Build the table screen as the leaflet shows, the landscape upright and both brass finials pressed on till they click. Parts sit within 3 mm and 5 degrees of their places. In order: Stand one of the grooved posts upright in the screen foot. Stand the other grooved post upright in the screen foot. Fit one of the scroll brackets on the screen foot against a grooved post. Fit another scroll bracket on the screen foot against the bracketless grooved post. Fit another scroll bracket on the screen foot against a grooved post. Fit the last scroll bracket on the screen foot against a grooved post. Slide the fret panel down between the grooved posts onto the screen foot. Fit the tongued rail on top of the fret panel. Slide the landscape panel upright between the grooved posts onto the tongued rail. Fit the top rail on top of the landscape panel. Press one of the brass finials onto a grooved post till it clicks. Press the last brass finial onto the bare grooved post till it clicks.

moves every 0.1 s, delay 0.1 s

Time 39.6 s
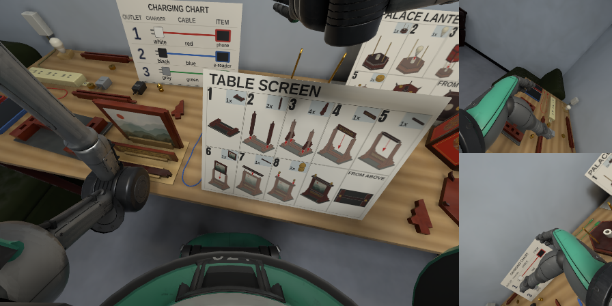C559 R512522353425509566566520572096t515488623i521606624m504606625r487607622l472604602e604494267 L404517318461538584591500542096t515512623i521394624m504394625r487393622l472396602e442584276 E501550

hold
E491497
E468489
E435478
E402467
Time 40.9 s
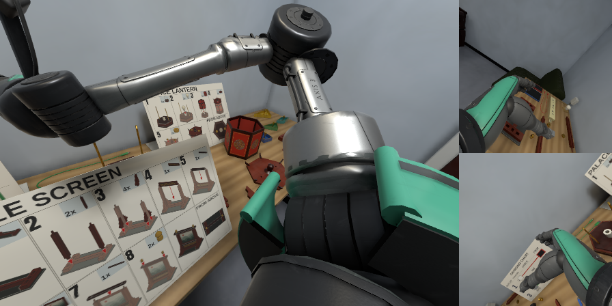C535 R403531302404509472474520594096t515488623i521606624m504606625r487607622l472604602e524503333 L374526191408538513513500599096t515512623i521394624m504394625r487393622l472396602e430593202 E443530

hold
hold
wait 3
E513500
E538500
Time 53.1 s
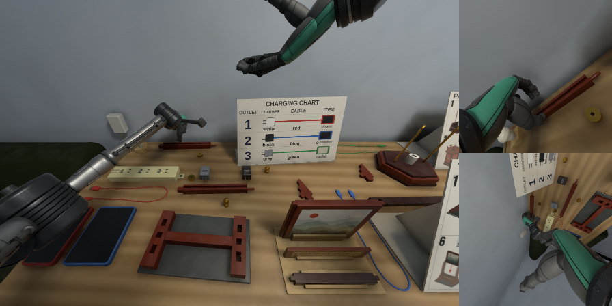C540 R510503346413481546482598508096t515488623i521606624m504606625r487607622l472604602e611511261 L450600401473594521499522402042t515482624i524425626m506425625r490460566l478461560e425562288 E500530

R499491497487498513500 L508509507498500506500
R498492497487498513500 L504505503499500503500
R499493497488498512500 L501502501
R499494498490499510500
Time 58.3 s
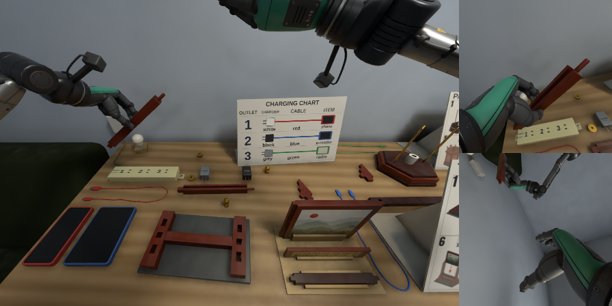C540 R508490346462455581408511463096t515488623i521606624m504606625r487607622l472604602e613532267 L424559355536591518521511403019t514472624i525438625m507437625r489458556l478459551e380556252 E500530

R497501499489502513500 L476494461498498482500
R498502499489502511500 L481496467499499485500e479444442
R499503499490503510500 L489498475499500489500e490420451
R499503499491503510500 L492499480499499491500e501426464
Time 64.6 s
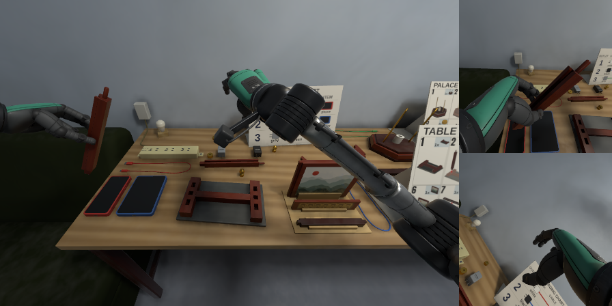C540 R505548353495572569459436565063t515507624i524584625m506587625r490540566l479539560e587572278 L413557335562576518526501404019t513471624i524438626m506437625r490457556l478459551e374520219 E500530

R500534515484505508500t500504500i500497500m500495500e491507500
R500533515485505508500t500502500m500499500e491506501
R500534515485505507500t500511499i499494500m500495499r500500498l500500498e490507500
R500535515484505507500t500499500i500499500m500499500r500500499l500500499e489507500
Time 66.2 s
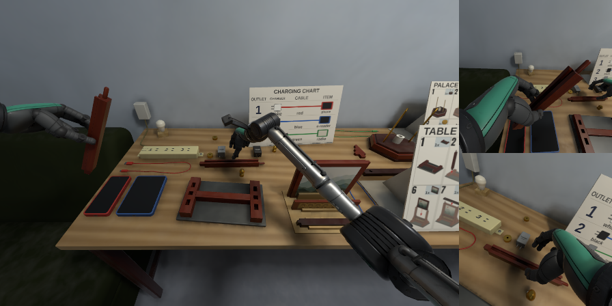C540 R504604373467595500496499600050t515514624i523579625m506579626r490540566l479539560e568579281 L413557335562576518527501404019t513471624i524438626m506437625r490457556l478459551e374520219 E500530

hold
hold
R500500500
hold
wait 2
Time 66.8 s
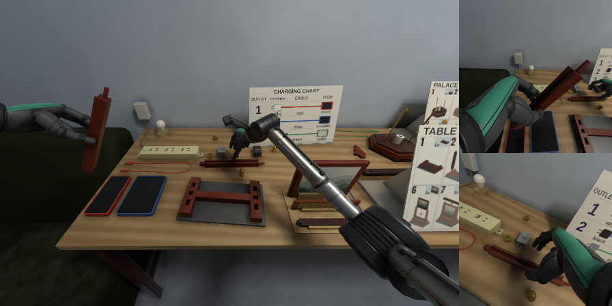C540 R504604374467594500496499600050t515514624i523579625m506579626r490540566l479539560e568579281 L413557335562576518526501404019t513471624i524438626m506437625r490457556l478459551e374520219 E500530

hold
hold
R500499499
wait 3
R499506498499500500500t500505500i500495500m500494499
R497513497
R496521497t500505500i500495500
R496523498499500500500t500504500i500495500m500495500
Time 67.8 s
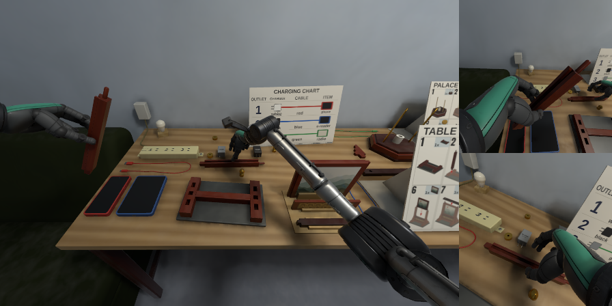C540 R503608373467594499496500600041t515518624i523575625m506574625r490540566l479539560e568581280 L413557335562576518526501404019t513471624i524438626m506437625r490457556l478459551e374520219 E500530

R496520499t500504500i500495500
R497513500i500495500m500496500
R499508500t500503500i500495500m500496500
R500505500t500504500i500495500m500496500
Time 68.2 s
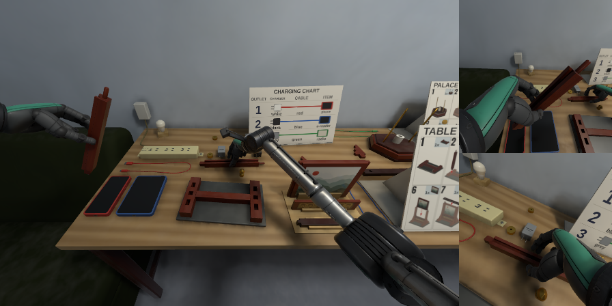C540 R502616372467594498496501600031t515522624i523569625m506569625r490540566l479539560e566582279 L413557335562576518526501404019t513471624i524438626m506437625r490457556l478459551e374520219 E500530

Ri500495500m500496500
Rt500504500i500495500m500496500
Rt500504500i500495500m500496500
Rt500504500i501500500m500496500
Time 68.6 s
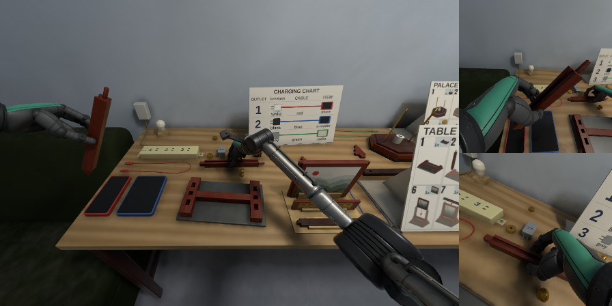C540 R501616372467594498496501600023t515526624i523564626m506564625r490540566l479539560e566582279 L413557335562576518526501404019t513471624i524438626m506437625r490457556l478459551e374520219 E500530

Rt500499500i500501500m500495500
Rt500504499i500496499m500499499
Rt501512497i499492498m500495498r500501498l500500498
Rt502521494i499489497m500493496r500500497l501500497
Rt502521494m500492497
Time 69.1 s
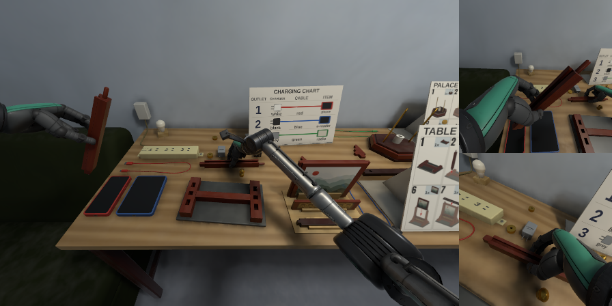C540 R501616372467594498496501600020t515527624i524562625m506562625r490540565l478539559e566582279 L413557335562576518526501404019t513471624i524438626m506437625r490457556l478459551e374520219 E500530

Ri498489497m500491497r500500497l501501497
R500498499r500500497
R500491499m499491496l501500498
R499483499501500500500r500500497l500500498
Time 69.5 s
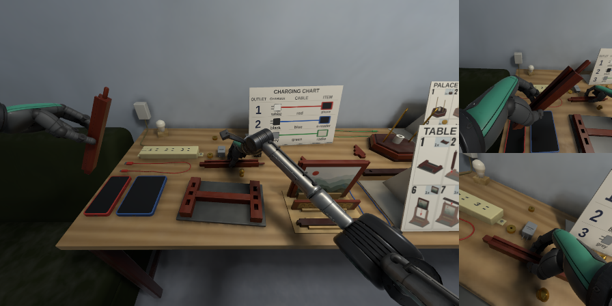C540 R501616372467594498496501600019t515528624i524562626m507562625r490540561l479540555e566582279 L413557335562576518526501404019t513471624i524438626m506437625r490457556l478459551e374520219 E500530

R498473498502497499500
R496468495502492498500r500501497l500500498e506488507
R494468493503487496500
R493472492503484495500r500501498l500501498
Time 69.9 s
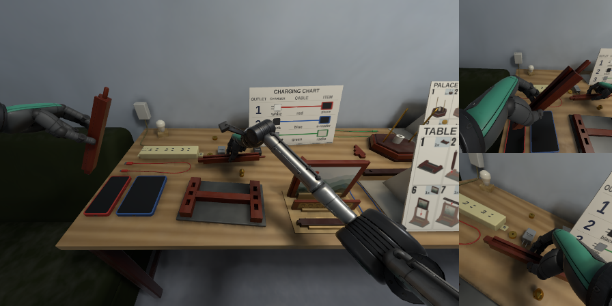C540 R500605371469595498489499599019t515528624i524562626m506561625r490541558l479540553e568578281 L413557335562576518526501404019t513471624i524438626m506437625r490457556l478459551e374520219 E500530

R493474491503483495500
R492474491503482495500
R492475490503482495500r499501499l500501499
R492475490503482494500
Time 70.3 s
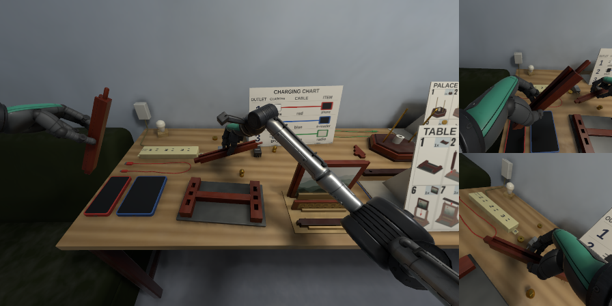C540 R497594367477597496463496593019t515528624i524562626m506561625r490541557l478541552e569573284 L413558335562576518526501404019t513471624i524438626m506437625r490457556l478459551e374520219 E500530

R493475490504482494500
R492475490504482495500 Li497512496m500507498
R492477490503482495500
R492478490504482496500
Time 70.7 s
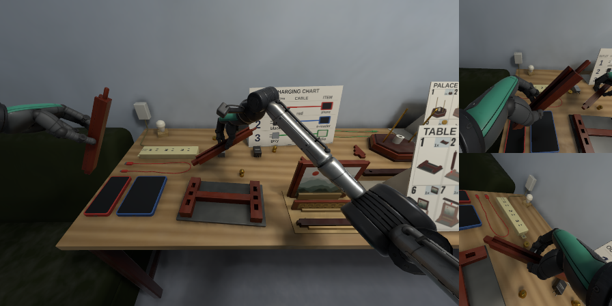C540 R494584363486599497440494579019t515528624i524562626m506561625r490542556l478542551e567567288 L413558335562576518526501404019t513471624i524438626m506437625r490457556l478459551e374520219 E500530

R492480490504483496500
R492481489505483496500
R491483488505482496500
R491484488505482497500
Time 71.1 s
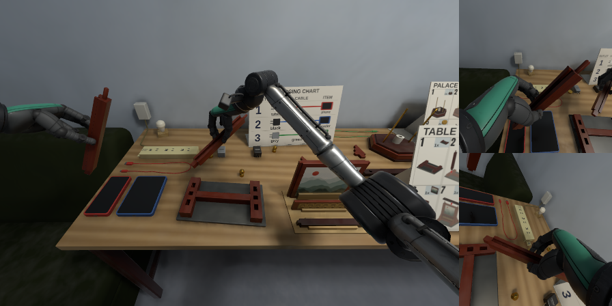C540 R491575359493600501421494560019t515528624i524562626m506561625r490542556l478542551e566563290 L413558335562576518526501404019t513471624i523438626m506437625r490457556l478459551e374520219 E500530

R491485488506482497500
R492486488506482497500
R492488487506483498500
R491489487506483498500
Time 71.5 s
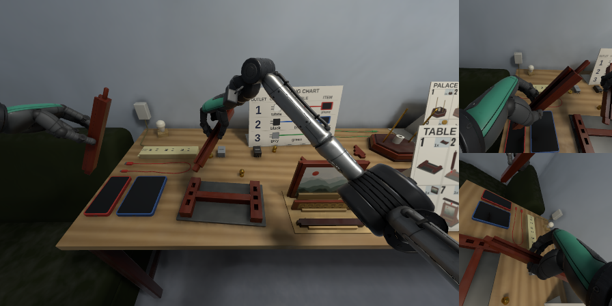C540 R487569354496600508407494536019t515528624i524562626m506561625r490542556l478542551e564560291 L413558335562576518526501404019t513471624i523438626m506437625r490457556l478459551e374520219 E500530

R491490487506482498500
R491491486506482499500
R491493486507483500500
R491494486507483500500
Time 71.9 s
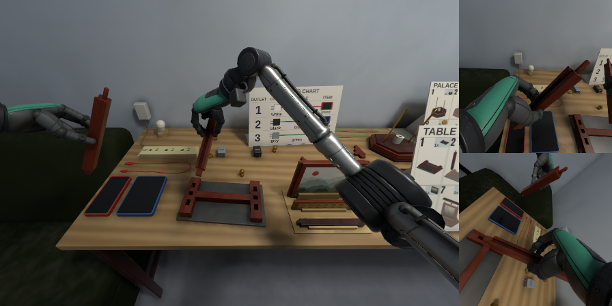C540 R483565349495598517401493510019t515528624i524562626m506561625r490542556l478542551e563559291 L413558335562576518526501404019t513471624i523438626m506437625r490457556l478459551e374520219 E500530

R492495487507483500500
R492495487507483500500
R492496487507482500500 Lt504480494i499512496m499508497
R492497487508482500500
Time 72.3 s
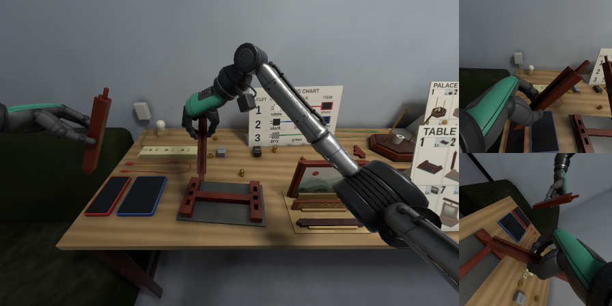C540 R479563344489596525402493484019t515528624i524562626m506561625r490542556l478542551e562560292 L413558335562576518526501404019t513471624i523438626m506437625r490457556l478459551e374520219 E500530

R492498487508483501500
R492499488508483502500
R493499488507483502500
R494500489508484502500
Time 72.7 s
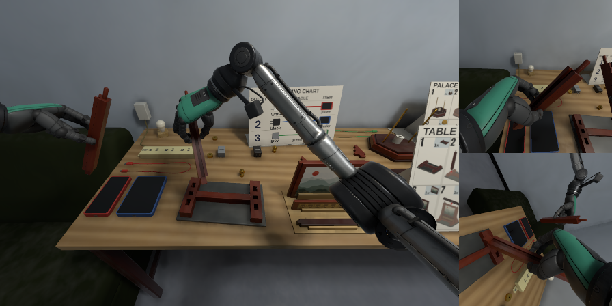C540 R475563338478592533411495455019t515528624i524562626m506561625r490542556l478542551e560561291 L413558335562576518526501404019t513471624i524438626m506437625r490457556l478459551e374520219 E500530

R494501489508484502500
R494502489508483503500
R494502490508483503500t501520494m500493497r500501499
R494503490508484503500
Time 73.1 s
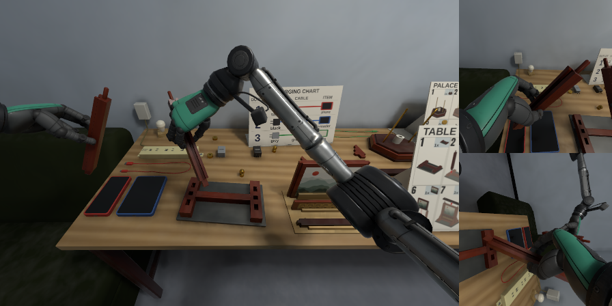C539 R472563335467587537423498437019t515528624i524562626m506561625r490542556l478542551e560563290 L413558335562576518526501404019t513471624i524438626m506437625r490457556l478459551e374520219 E500530

R495504491509484504500
R495505491509483504500
R496505492508484504500
R495506491508484505500
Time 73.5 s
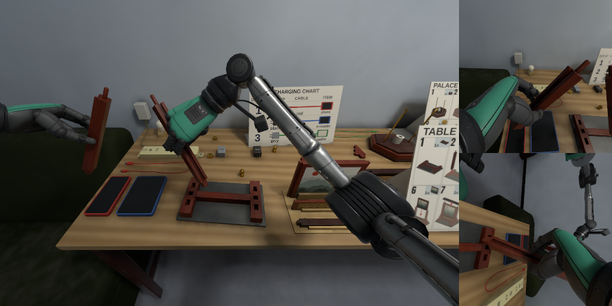C540 R469565331453579538440503420019t515528624i524562626m506562625r490543556l478542551e559566289 L413558335562576518526501404019t513471624i524438626m506437625r490457556l478459551e374520219 E500530

R496507492508484505500
R496507493508484505500
R496507493508484505500e501503499
R496507493509484505500e505499501
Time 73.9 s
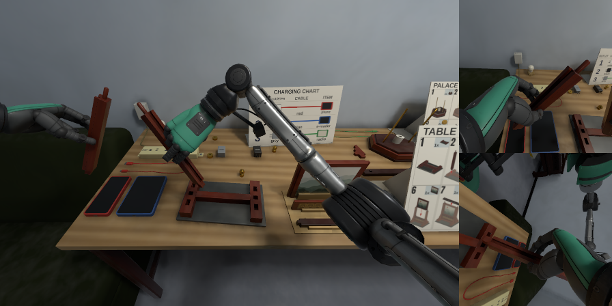C540 R467568327438571534461510409019t515528624i524562626m506562625r490543556l478542551e559568288 L413558335562576518526501404019t513471624i524438626m506437625r490457556l478459551e374520219 E500530

R496507493509484505500e506496501
R495506493508484505500e501499500
R496507493508484505500e497502499
R496510494508485505500
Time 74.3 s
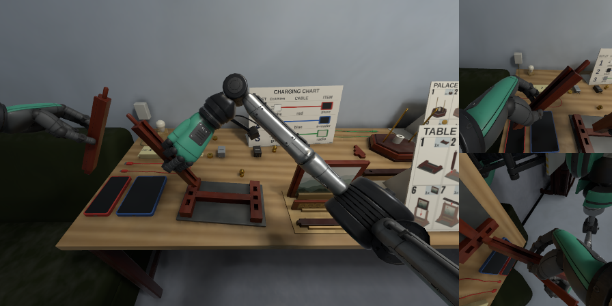C540 R464570324425561526482520404019t515528624i524562626m506562625r490543556l478542551e560568288 L413557335562576518526501404019t513471624i524438626m506437625r490457556l478459551e374520219 E500530

R496513495506488504500
R497516497504492503500
R499512498
R500508499501499500500
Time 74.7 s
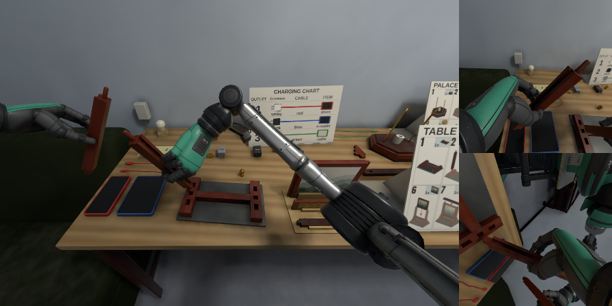C540 R462576322419555519496527404019t515528624i524562626m506562625r490543556l478542551e559571287 L413557335562576518526501404019t513471624i524438626m506437625r490457556l478459551e374520219 E500530

hold
R501501500
R500500500
R500500500
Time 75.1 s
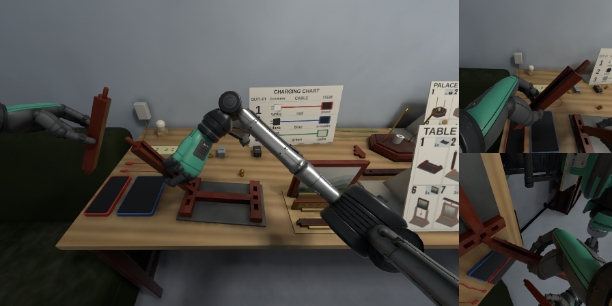C540 R462578322419555519496527404019t515528624i524562626m506562625r490543556l478542551e559571287 L413557335562576518526501404019t513471624i524438626m506437625r490457556l478459551e374520219 E500530

Rt503520494i498489496m500492497
hold
hold
R502503500499500501500
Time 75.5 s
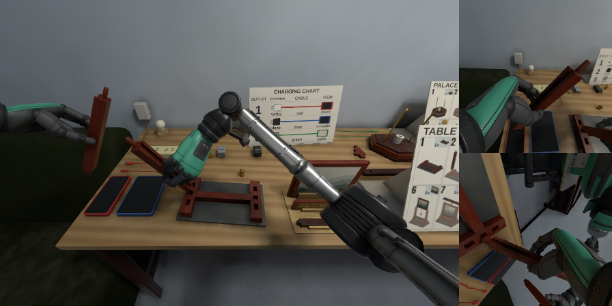C540 R462578322419555519496527404019t515528624i523562626m507562625r490543556l478542551e559571287 L413557335562576518526501404019t513471624i524438626m506437625r490457556l478459551e374520219 E500530

R503506501497500501500
R502506501
R500503499
R498502497
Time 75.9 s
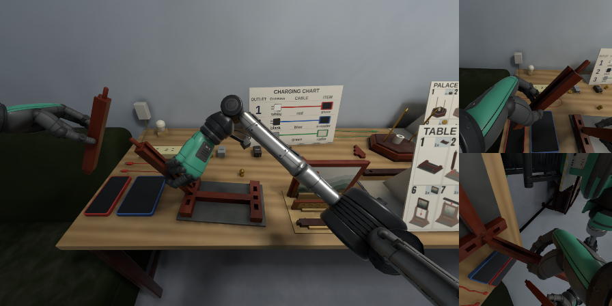C540 R463580322418555517496525403019t515528624i523562626m507562625r490543556l478542551e559572286 L413557335562576518526501404019t513471624i524438626m506437625r490457556l478459551e374520219 E500530

R497500496
R499499498498500502500
R502498501496500504500
R507498507493500507500
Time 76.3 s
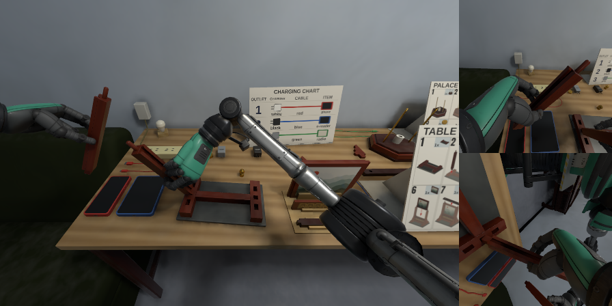C540 R462580322417554516495523403019t515528624i523561626m507562625r490543556l478542551e559573286 L413557335562576518526501404019t513471624i524438626m506437625r490457556l478459551e374520219 E500530

R511498511491500509500
R513499512490500510500
R513500512490500511500
R512501512490500510500
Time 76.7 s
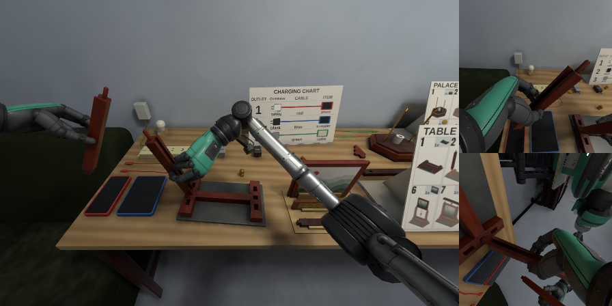C540 R467579326411544510493509401019t515528624i523561626m507562625r490543556l478542551e559576284 L413557335562576518526501404019t513471624i524438626m506437625r490457556l478459551e374520219 E500530

R511502511492500508500
R507502507496500504500
hold
hold
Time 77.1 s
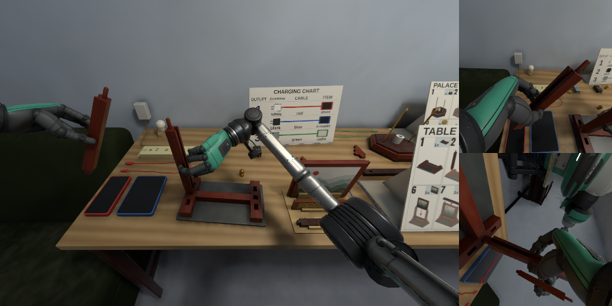C540 R470579329407535506493498400019t514528624i523561626m507562625r490543556l478542551e558576284 L413557335562576518526501404019t513471624i524438626m506437625r490457556l478459551e374520219 E500530

Lm500509496
hold
R499497499
R498493497502500498500
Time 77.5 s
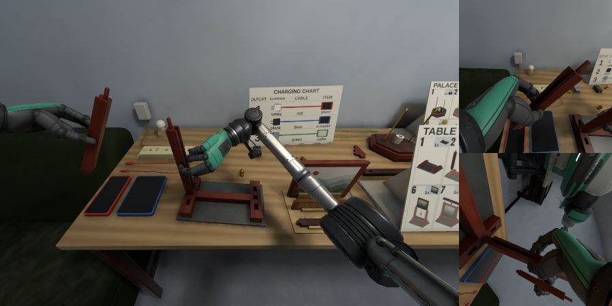C540 R470579329407536506493498400019t515528624i523561626m507562625r490543556l478542551e558576284 L413557335562576518526501404019t513472624i524438626m506437625r490457556l478459551e374520219 E500530

R494493493506500494500
R490497489510500490500
R487500487512500488500
R488500488512500489500
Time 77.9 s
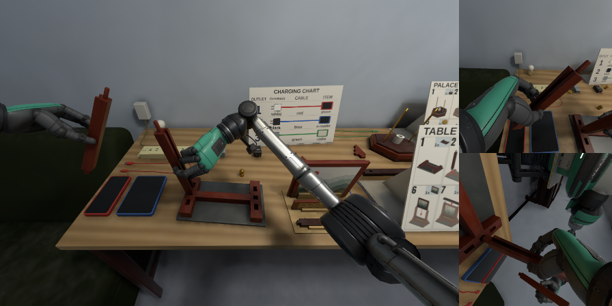C540 R466578326412546511494512401019t515528624i523562626m507562625r490543556l478542551e559574285 L413557335562576518526501404019t513472624i524438626m506437625r490457556l478459551e374520219 E500530

R490500490510500491500t503520494i499489496m499491496e502492505
R493500493507500493500
R496500495504499496500
R498499497502499498500
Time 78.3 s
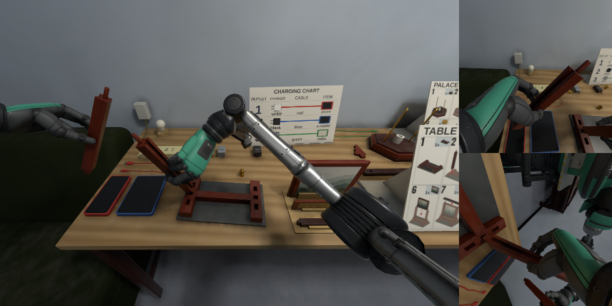C540 R463579323417554517496524403019t516528624i524561625m506562625r490543556l478542551e559572287 L413557335562576518526501404019t513472624i524438626m506437625r490457556l478459551e374520219 E500530

R499499498
hold
hold
hold
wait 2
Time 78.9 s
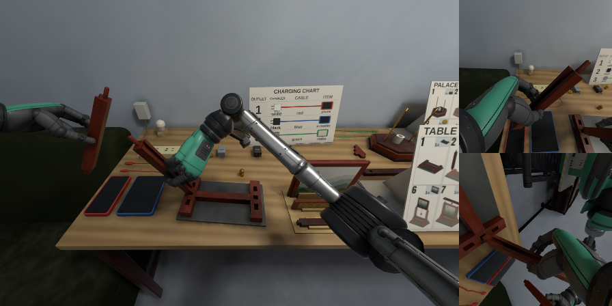C540 R463579322418554516497524403019t516528624i524561625m506562625r490543556l478542551e559571287 L413557335562576518526501404019t513472624i524438626m506437625r490457556l478459551e374520219 E500530

hold
R501502500502500501500
R501504499503499502500
R501504499
R500502499
R498501497
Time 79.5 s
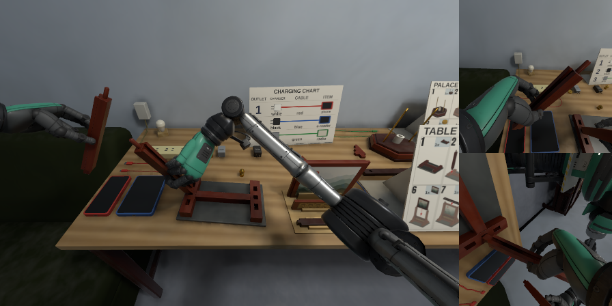C540 R463580322416552517497527404019t516528624i524561625m506562625r490543556l478542551e560573286 L413557335562576518526501404019t513472624i524438626m506437625r490457556l478459551e374520219 E500530

R496500496
R499499498499500501500
R503498502496500504500
R508498506493500507500
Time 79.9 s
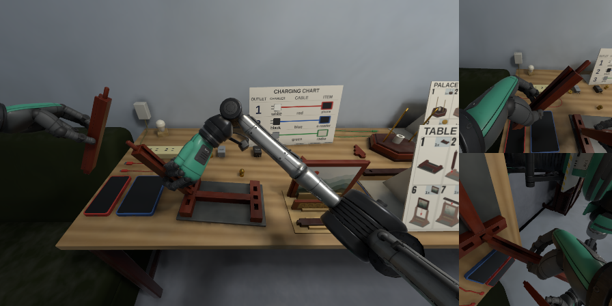C540 R462580321416551517497526403019t516528624i524561625m506562625r490543556l478542551e559574286 L413557335562576518526501404019t513472624i524438626m506437625r490457556l478459551e374520219 E500530

R511498510491500509500
R513499513490500511500
R513499513490500511500
R512501511490500510500
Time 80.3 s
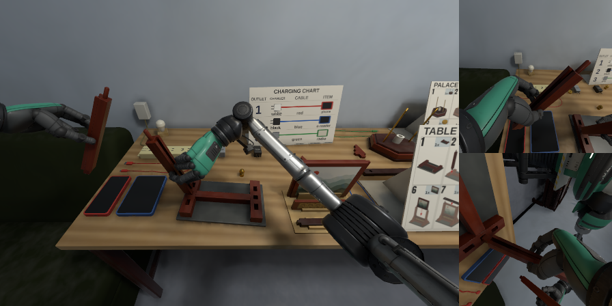C540 R467579326409541510494511401019t516528624i524561625m506562625r490543556l478542551e560576284 L413557335562576518526501404019t513472624i524438626m506437625r490457556l478459551e374520219 E500530

R510501510492500508500
R506500506496500504500
hold
hold
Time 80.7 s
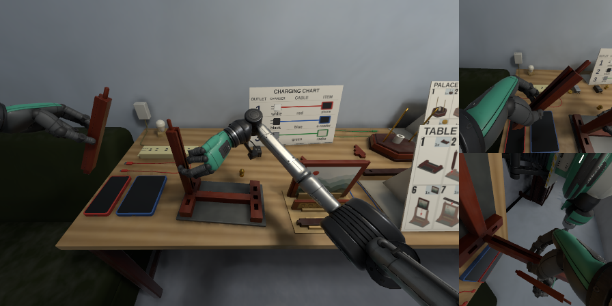C540 R470579329406533507494501400019t516528624i524561625m506562625r490543556l478542551e559577284 L413557335562576518526501404019t513472624i524438626m506437625r490457556l478459551e374520219 E500530

hold
R502504501498501502500
R503508503497501503500
R503509502
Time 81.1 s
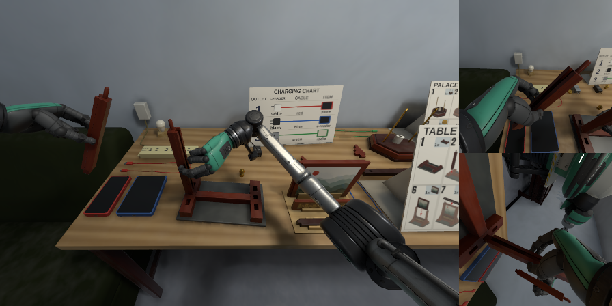C540 R470581330405531507493499400019t516528624i524561625m506562625r490543556l478542551e559578283 L413557335562576518526501404019t513472624i524438626m506437625r490457556l478459551e374520219 E500530

R501507501
R500505500t501520494i499490497m499492497
R500503499
hold
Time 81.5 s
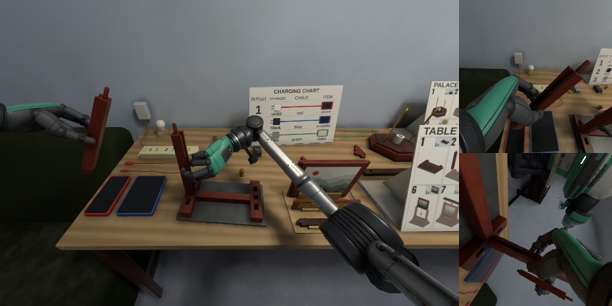C540 R471584330405531507493498400019t516528624i525562626m506562625r490543556l478542551e559578283 L413557335562576518526501404019t513472624i524438626m506437625r490457556l478459551e374520219 E500530

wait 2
Rt501510497i499495498m500496498
R501499500t501500500i500499500m500499500 L500498500
R502498500t500499500i500501500m500501500 L500497499
R504497500t500499500i500502500m500502500 L500495499500501500500
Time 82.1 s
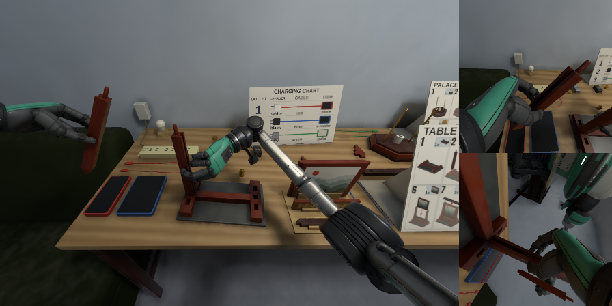C540 R471584330405531507493499400022t517526625i525563626m506562625r490543556l478542551e559578282 L413557335562576518526501404019t513472624i524438626m506437625r490457556l478459551e374520219 E500530

R510493499499500500500t499499500i500502500m500503500 L501488499
R516489498498501500500t500498500i500503500m500503500 L502479498500502499500
R519487497493504500500t499492500i500510500m500509500r500499504l500499503 L503465497500505499500
R519488498488508499500i499511500m500510500 L503453496500506499500
